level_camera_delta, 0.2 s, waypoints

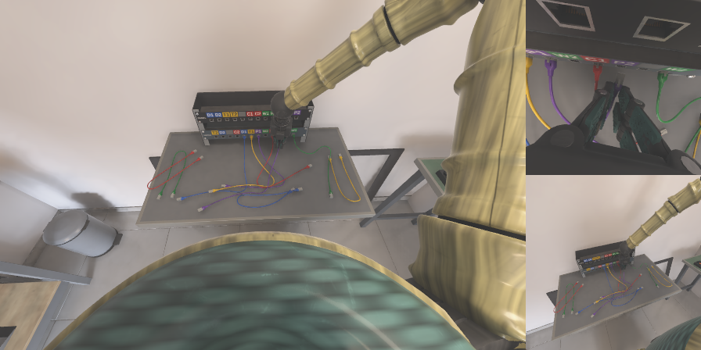R 75 590 615, 3 97 24, 99 1 -13, 11. Base. Head -3 54. Camera 671, 0 81 59, 100 0 0

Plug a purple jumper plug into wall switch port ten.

R499500503500499500489 B500500500
